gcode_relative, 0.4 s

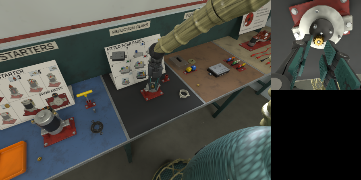R 626 -49 110, -14 10 -99, -57 -82 0, 26. Camera 204 326 730, 55 -32 -77, -51 -86 -1

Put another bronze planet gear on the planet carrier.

G91 G1 X-15.7 Y-51.2 Z15.7 A-2.1 B-2.8 C-4.1 S45.8
